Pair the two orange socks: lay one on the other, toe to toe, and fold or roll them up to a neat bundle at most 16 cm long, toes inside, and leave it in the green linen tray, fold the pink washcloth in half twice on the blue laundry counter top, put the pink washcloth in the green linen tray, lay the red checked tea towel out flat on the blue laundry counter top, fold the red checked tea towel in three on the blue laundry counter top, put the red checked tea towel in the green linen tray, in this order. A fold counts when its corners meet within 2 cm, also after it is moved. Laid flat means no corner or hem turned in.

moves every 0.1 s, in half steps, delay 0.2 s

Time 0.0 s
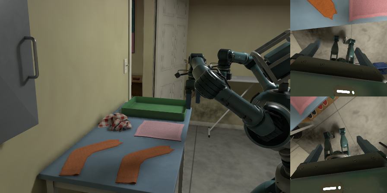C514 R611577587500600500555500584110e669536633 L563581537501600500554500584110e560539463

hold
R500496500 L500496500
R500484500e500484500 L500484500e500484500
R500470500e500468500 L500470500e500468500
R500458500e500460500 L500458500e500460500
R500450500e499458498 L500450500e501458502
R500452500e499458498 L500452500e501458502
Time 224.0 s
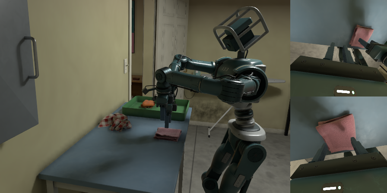C514 R537620576500600500524500597075e559540644 L527595531504598517524482596026e583546474

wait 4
L501502502
hold
hold
hold
R500518509
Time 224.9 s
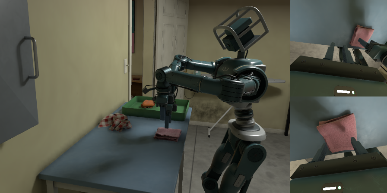C514 R537621575500600500524500597075e559540643 L527595531504598517524482596026e583546474

R500536518
R502550517 L500500500
R502554512
R501550506502502499500
R498538501
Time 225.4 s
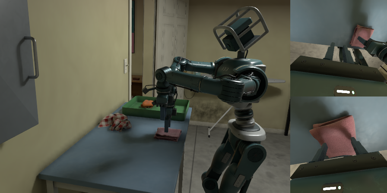C514 R537629579500600500524500597075e559544644 L527595531504598517524482596026e583546474

R500522500500500500500
R501514502500500500490
R501516502500500500490
R501514502502500499490
R502514504502500499490
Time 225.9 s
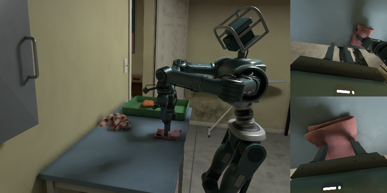C514 R537634579500600500525501597067e558548644 L527595531504598517524482596026e583546474

R501514502502498499490
R502514504502498499490
R504514503502500499490
R504514503501500497490
R504514503501500497490
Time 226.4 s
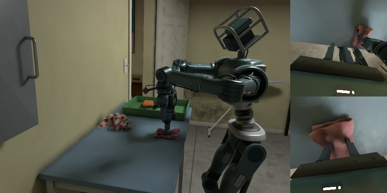C514 R537634579499600500525501597043e558548644 L527595531504598517524482596026e583546474

R502514504502500499490
R502516504502500499490
R504516503502500499490
R504516503502500499490
R502516504501500497490
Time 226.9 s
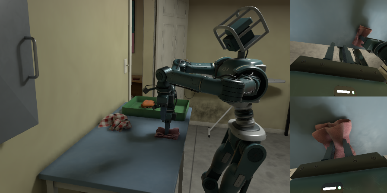C514 R537634579499600499525501597024e558548644 L527595531504598517524482596026e583546474

R502516504503500496490
R502516504504500498490
R503514505502500499490
R500498509502500499490
R498480514
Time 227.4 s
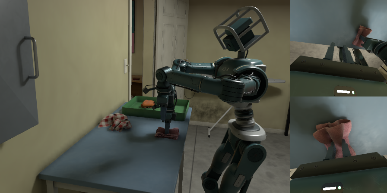C514 R537634579499600500525500597019e558548644 L527595531504598517524482596026e583546474

R495454521
R492432524
R492426524
R491428523e508454528
R491442518e508462520
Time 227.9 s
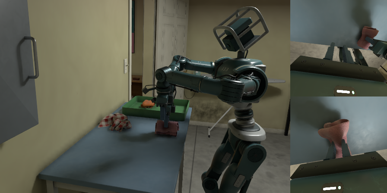C514 R536622583500600500525500597018e559542649 L527595531504598517524482596026e583546474

R495460512
R499480507
hold
R500500500
hold
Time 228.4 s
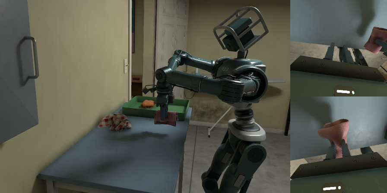C514 R534611587500600500525500597018e560534654 L527595531504598517524482596026e583546474

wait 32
R491496521498510501500
R478490545499522503500
R468484569500532504500
R463482585500540504500
R460480591501544506500
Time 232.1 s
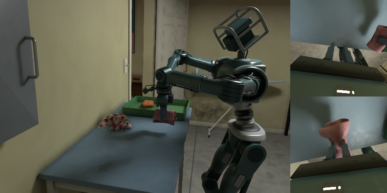C514 R532610592499600500533500595018e561533658 L527595531504598517524482596026e583546474

R458480592501544506500e519480558
R458482592501544506500e522482554
R458482592499546507500e523486553
R456484593497546508500e522492551
R452488593497546508500e521496545
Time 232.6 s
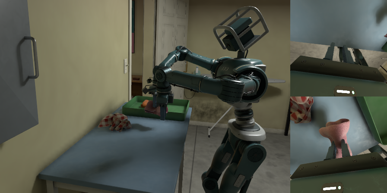C514 R521605617494600502567503574017e565528675 L527595531504598517524482596026e583546474

R452494593498546510500
R451496591497546511500
R447498589496546513500
R445504590496546513500
R444506588496546513500
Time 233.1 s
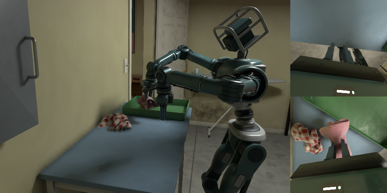C514 R508602642486599503591511539016e571528687 L527595531504598517524482596026e583546474

R444508588494546514500
R446508587492544515500
R446510587492542515500e500516509
R451526575494536514500
R458542558494528514500
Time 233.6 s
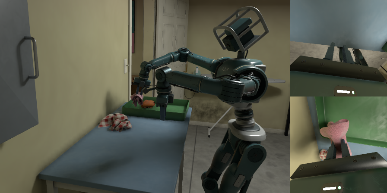C514 R493604667476597506597524498016e573533693 L527595531504598517524482596026e583546474

R472558537498518513500
R484566517501508511500e497546508
R499564503499502503500
R513556500496502493500
R524542494495502487500
